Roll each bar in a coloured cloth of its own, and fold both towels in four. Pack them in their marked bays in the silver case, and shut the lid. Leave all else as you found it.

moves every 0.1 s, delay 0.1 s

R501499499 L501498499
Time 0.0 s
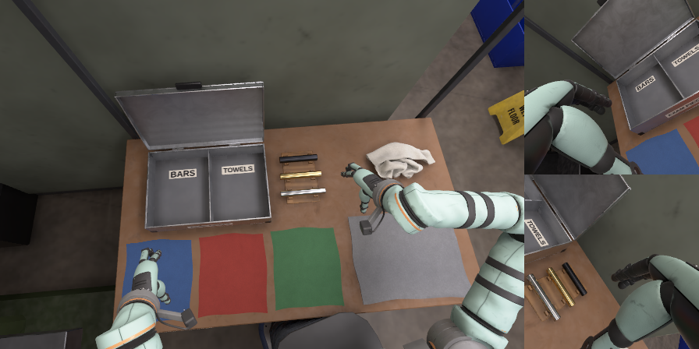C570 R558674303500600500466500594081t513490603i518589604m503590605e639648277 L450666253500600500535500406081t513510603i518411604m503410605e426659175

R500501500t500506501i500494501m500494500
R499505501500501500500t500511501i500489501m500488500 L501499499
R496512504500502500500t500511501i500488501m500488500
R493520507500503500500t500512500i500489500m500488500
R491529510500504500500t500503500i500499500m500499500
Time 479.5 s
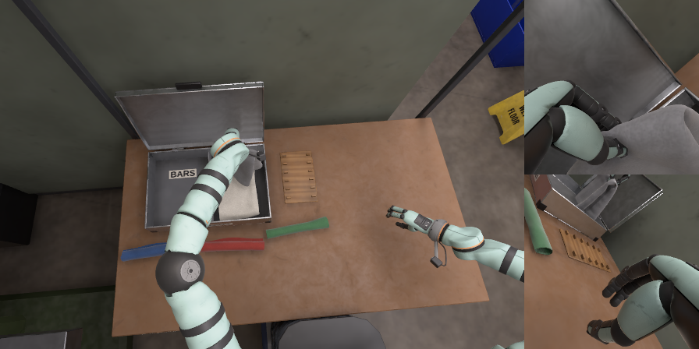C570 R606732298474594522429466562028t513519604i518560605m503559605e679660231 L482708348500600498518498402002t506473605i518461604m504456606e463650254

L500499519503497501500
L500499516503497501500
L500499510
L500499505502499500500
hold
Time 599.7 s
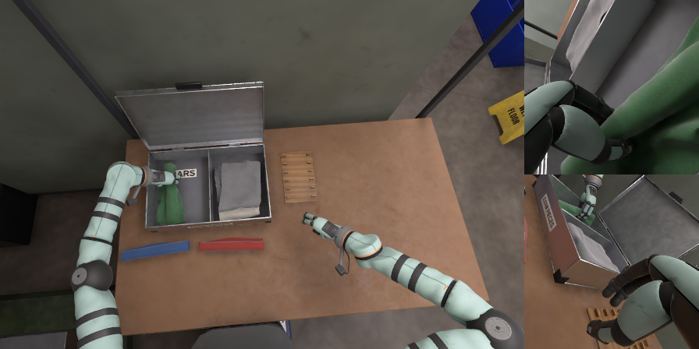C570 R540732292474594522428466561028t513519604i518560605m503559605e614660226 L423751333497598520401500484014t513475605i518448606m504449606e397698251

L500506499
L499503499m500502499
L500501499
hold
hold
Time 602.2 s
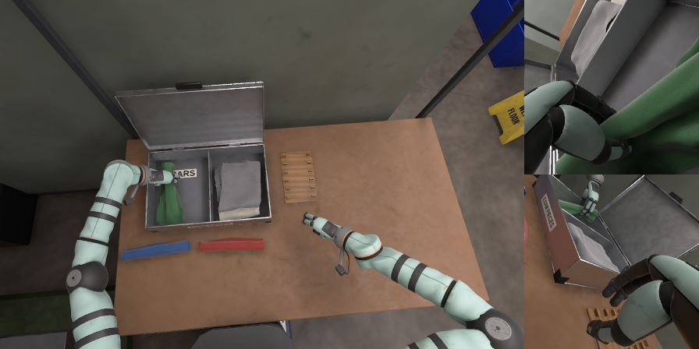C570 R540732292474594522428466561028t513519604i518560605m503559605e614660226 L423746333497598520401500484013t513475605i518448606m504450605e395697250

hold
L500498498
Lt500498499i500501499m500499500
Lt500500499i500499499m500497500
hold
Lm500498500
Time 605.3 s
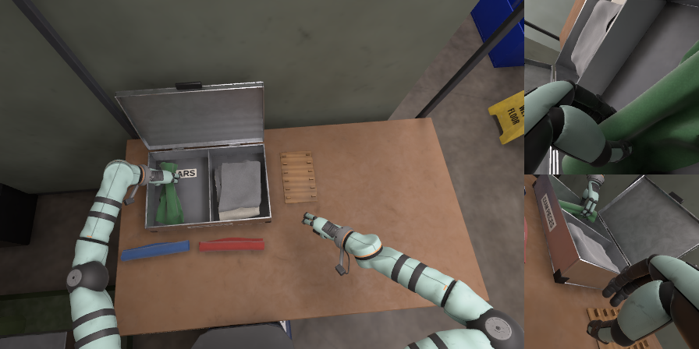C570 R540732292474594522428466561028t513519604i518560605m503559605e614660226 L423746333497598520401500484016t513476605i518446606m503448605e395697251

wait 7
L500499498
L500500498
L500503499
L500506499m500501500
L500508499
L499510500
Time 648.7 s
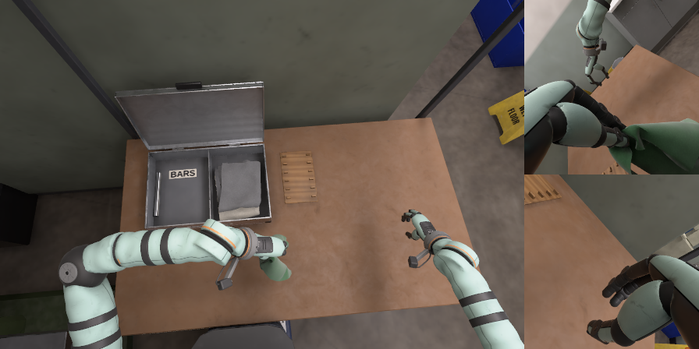C570 R611724291500600509493491599028t513519604i518560605m503559605e621664193 L510686268511599501401511491000t512466606i517456606m503458606e411661256

R500498499
R501498499500501500500 L502501498
R505498498500502500500 L509507497500500499500
R509498497500503500500 L514513496500500498500
R507498498 L512518497
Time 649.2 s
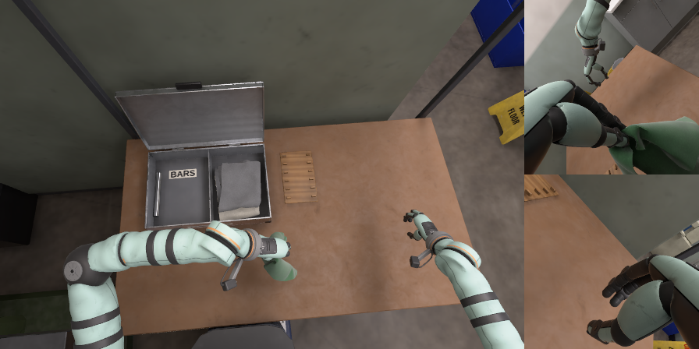C570 R613724290500600509496491600028t513519604i518560605m503559605e621664193 L513688267512599501401512491000t512466606i517456606m503458606e413662257

R504498498500502500500 L508521498500500499500
R502498498e501505498 L506521499500500498500
R502498497e501505499 L506521500
R502498497500501500500 L507521500
R501498498 L509520499501500498500
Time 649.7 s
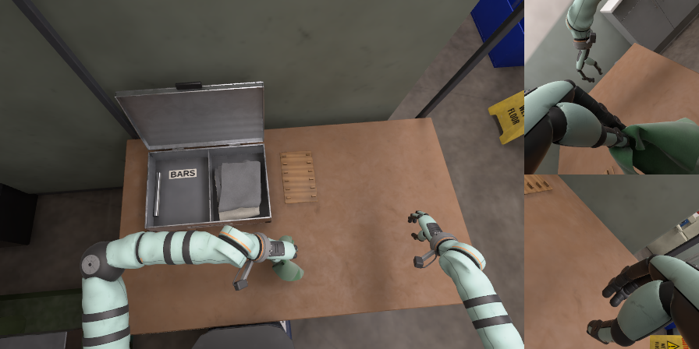C570 R616724290500600509498491600028t513519604i518560605m503559605e621665191 L518701267514599501401514491000t512466606i517456606m503458606e416670259

R500498499 L511518500
R500498499500501499500 L514516500500500498500
L516515500500500498500
L517514500501500498500
L517514500501500498500
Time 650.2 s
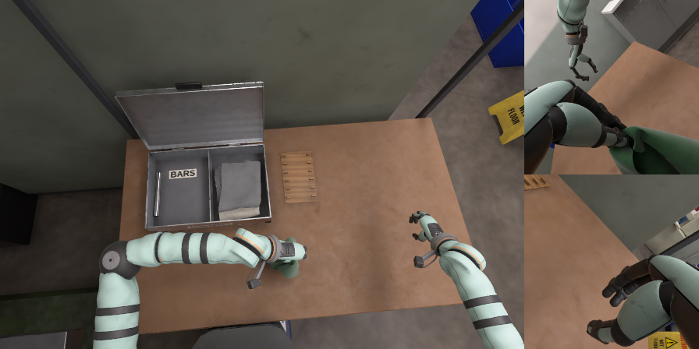C570 R617724290500600509500491600028t513519604i518560605m503559605e621665191 L526711268517598501402517491000t512466606i517456606m503458606e422678261

L517513500500500498500
L517513501500499498500
L517514501501499498500
L517514500501500497500
L517513500
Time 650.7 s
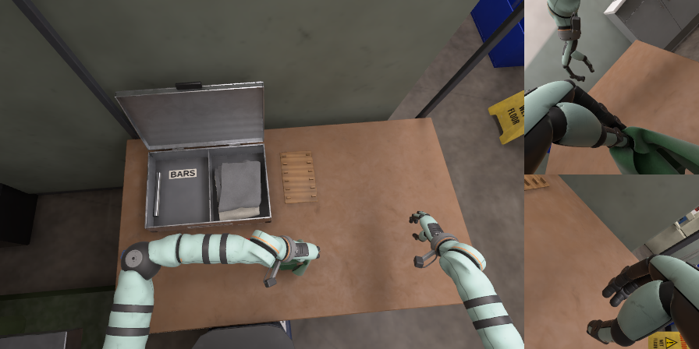C570 R617724290500600509500491600028t513519604i518560605m503559605e621665191 L537720269520598502403521491000t512466606i517456606m503458606e431684261

L518511501501500498500
L520510501501500497500
L521508500
L520508501501500497500
L520508501
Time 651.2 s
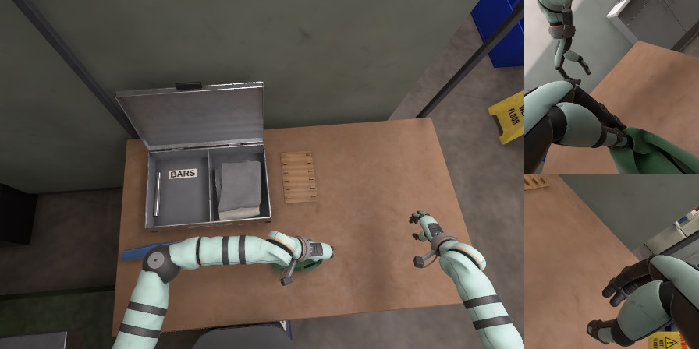C570 R617724290500600509500491600028t513519604i518560605m503559605e621665191 L547726270524597502403524491000t512466606i517456606m503458606e441691260

L520507501501499497500
L521507500501499497500
L520507500500500497500
L517506501500500497500
L514505500e515500495
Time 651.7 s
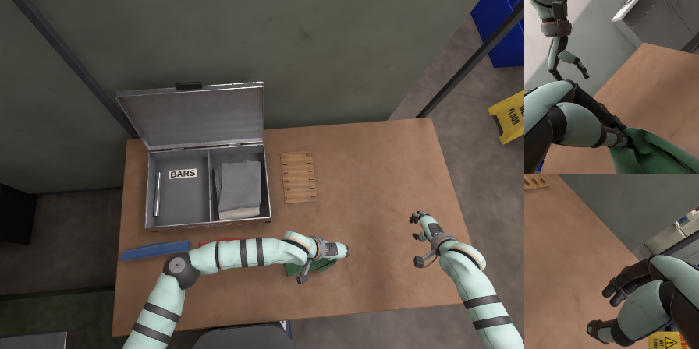C570 R617724290500600509500491600028t513519604i518560605m503559605e621665191 L560731271529596502405529491000t512466606i517456606m503458606e452696257

L509503500e511494498
L505500500501500499500e507495499
hold
L499498498
hold
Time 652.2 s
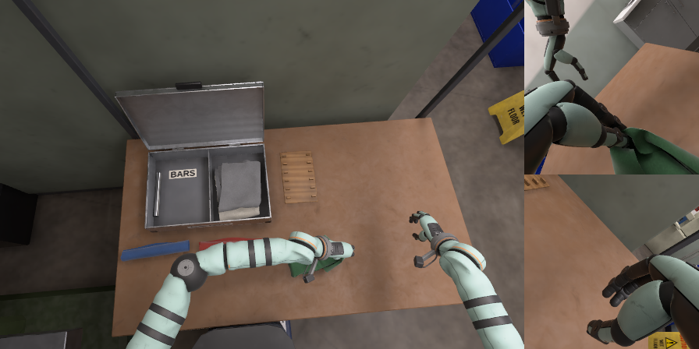C570 R617724290500600509500491600028t513519604i518560605m503559605e621666191 L564733272530595503405530491000t512466606i517456606m503458606e457694256

hold
hold
L500500499
L500502499500500499500e503498499
L501505499e504498498
L503509499500499498500e506502497
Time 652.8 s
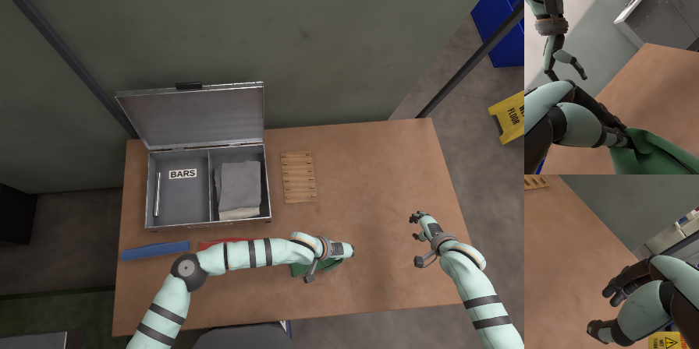C570 R617724290500600509500491600028t513519604i518560605m503559605e621666191 L565734272531595503405531491000t512466606i517456606m503458606e457694255

L504512498e507503497
L505513499501500498500e509503496
L505513500501500498500e509504495
L504514499500500498500e509505495
L503515498500500498500e508506495
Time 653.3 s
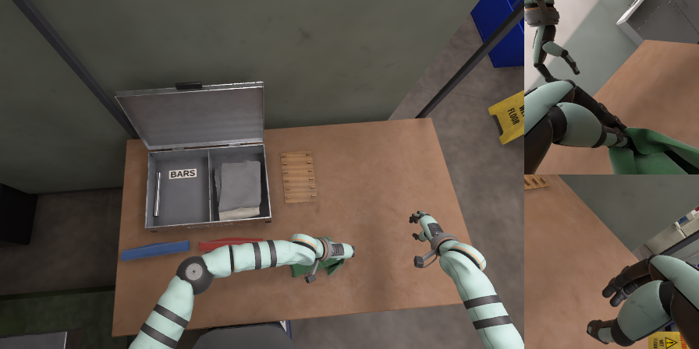C570 R617724290500600509500491600028t513519604i518560605m503559605e621665191 L568742272534594503407534491000t512466606i517456606m503458606e461695254

L502514499501500498500e507507495
L500514499e505511495
L499515499500500499500e504514494
L499513498e503514494
L499510498
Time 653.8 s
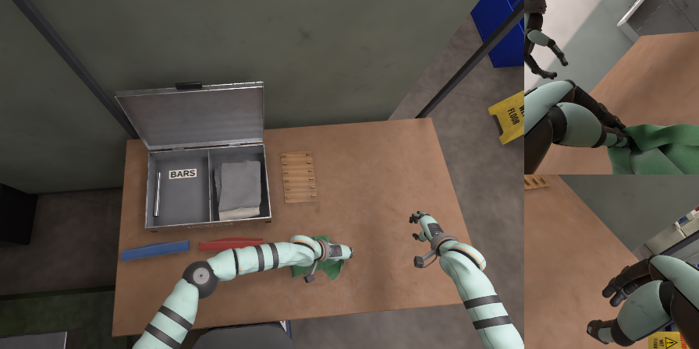C570 R617724290500600509500491600028t513519604i518560605m503559605e621666191 L569751272537593503407537491000t512466606i517456606m503458606e463700251

L499507498
L498504499
hold
hold
L499498498
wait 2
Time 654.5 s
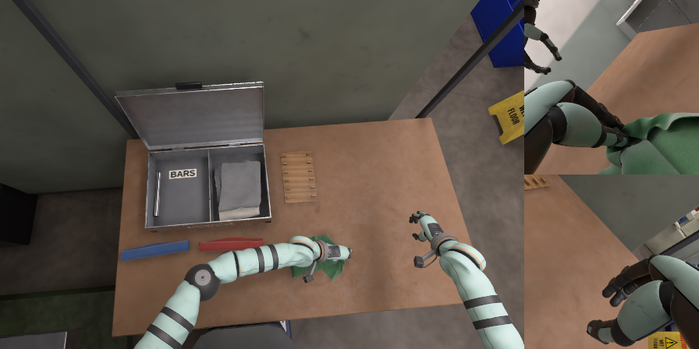C570 R617724290500600509500491600028t513519604i518560605m503559605e621666191 L569755272537593503407537491000t512466606i517456606m503458606e464704250

L499497498t501492497i500504498m500499499
L499496498t501506499i501492500m500489500
L499496498t501512499i501485501m500483501
L499496499t501517498i500482499m500486499
L498495499t500514499i500487499m500489500
Lt500508500i500494499
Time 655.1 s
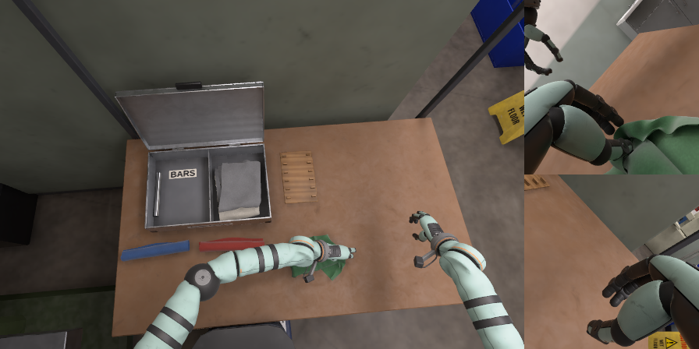C570 R617724290500600509500491600028t513519604i518560605m503559605e621666191 L569754272537593503407537491022t513477605i518442606m503443605e464703250

L499497498i500499500
Lm500499500
hold
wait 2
L498495498t500504500i500495500m500495500
L498490498t500509500i500490500m500490500
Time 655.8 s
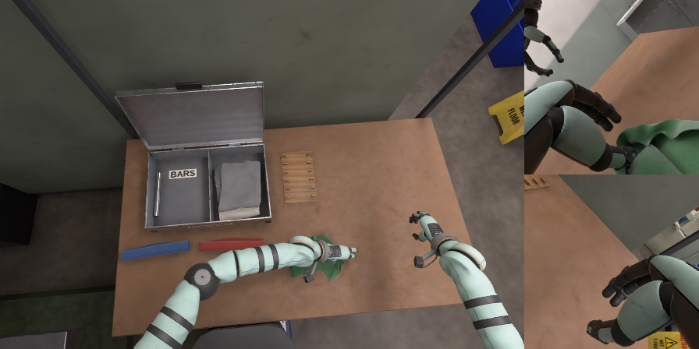C570 R617724290500600509500491600028t513519604i518560605m503559605e621666191 L569753272537593503407537491031t513483605i518440606m503439605e464702250

L498484499
L496478499
L489476500500500501500
L481477501500500502500
L474479501500500503500
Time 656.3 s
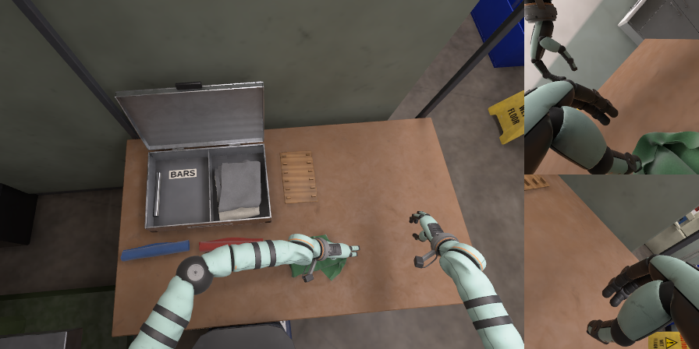C570 R617724290500600509500491600028t513519604i518560605m503559605e621666191 L566743273536593504407536491049t513491605i518430606m503430605e461694254

L471480502499500504500e478475511
L471481502499500505500
L471482502500501505500
L471481502499501504500
L470481502499500504500
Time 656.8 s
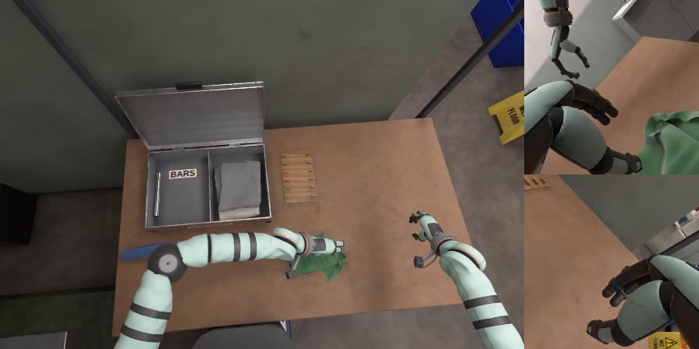C570 R617724290500600509500491600028t513519604i518560605m503559605e621666191 L551734275529596503405529491049t513491605i518430606m503429605e448680260

L470481502499500505500
L470482503499500505500
L470485503499501504500
L469488504499501503500
L468492505500500503500e476493499
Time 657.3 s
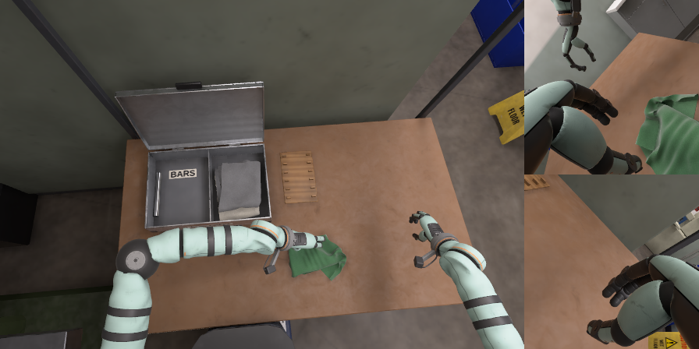C570 R617724290500600509500491600028t513519604i518560605m503559605e621666191 L535725277521598502403521491049t513491605i518430606m503429605e434672261

L467495506500500503500e475494498
L466497507499500503500
L466498507499500503500
L467497506
L467497506500500502500
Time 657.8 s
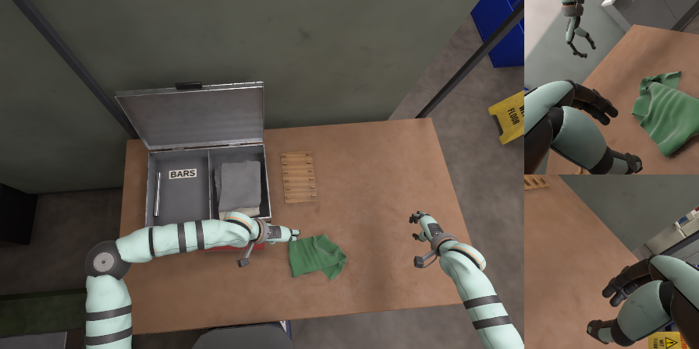C570 R617724290500600509500491600028t513519604i518560605m503559605e621666191 L516723281517599502402517490049t513491605i518430606m503429605e419670260

L467497507500500503500
L467497506
L467497507499500502500
L467498507499500503500
L467497506500500503500e481499492
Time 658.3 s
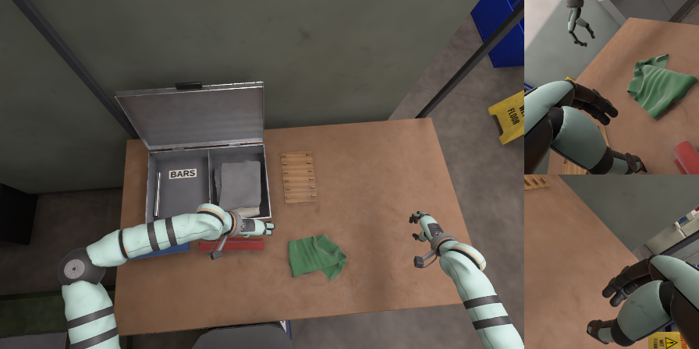C570 R617724290500600509500491600028t513519604i518560605m503559605e621666191 L498722286513599501401513490049t513491605i518430606m503429605e404672256

L468497506500500502500e481498491
L472497506499500502500
L476498504
L483498503500500502500
L490498502
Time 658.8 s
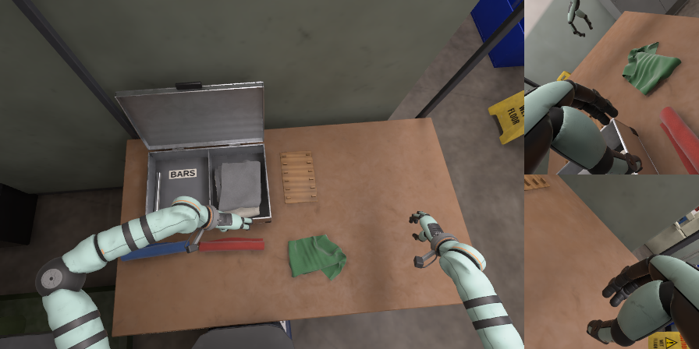C570 R617724290500600509500491600028t513519604i518560605m503559605e621666191 L483722289510600501401510490049t513491605i518430606m503429605e394672251

L495498500
hold
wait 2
R498498499
R497498499 B499499500
R497498500 B499498500
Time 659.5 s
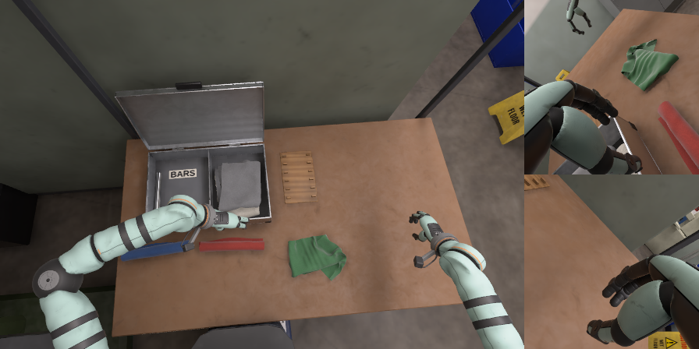C570 R617724290500600509500491600028t513519604i518560605m503559605e621666191 L481722289508600501401508490049t513491605i518430606m503429605e393672250

R497498500 B499497500
R496498500 B498497500
R495498501 B497496500
R494497501 B497495500
R493498501 B497494500
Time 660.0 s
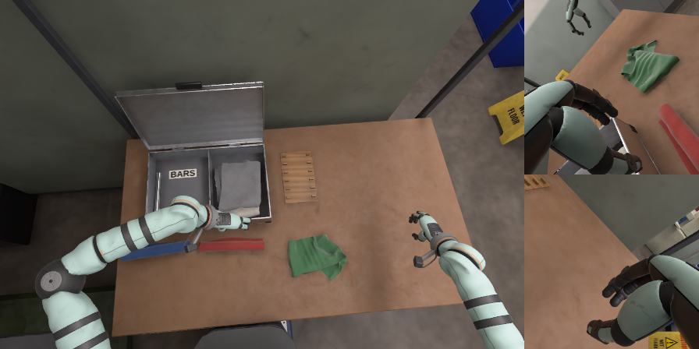C570 R617724290500600509500491600028t513519604i518560605m503559605e623665191 L483722289508600501401508490049t513491605i518430606m503429605e394672250

R492499502 B496494500
R492499503 B495493500
R491498503 B495492500
R491497503 B495492500
R490498503 B495491500
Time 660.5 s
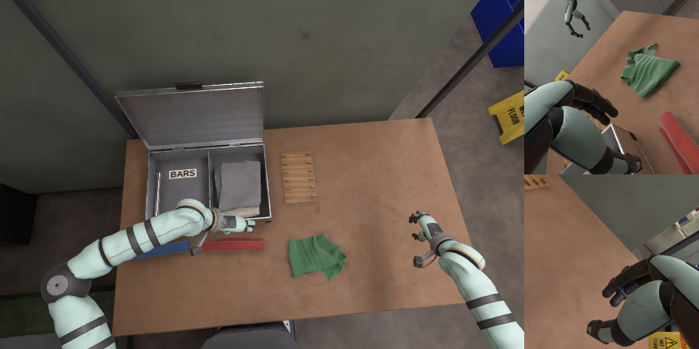C570 R616724290500600509500491600028t513519604i518560605m503559605e627664192 L487722287508600501401508490049t513491605i518430606m503429605e398672248

R489498504 B494490500
R489498505 B494490500
R488498504 B494490500
R487498504 B493489500
R487498505 B493488500
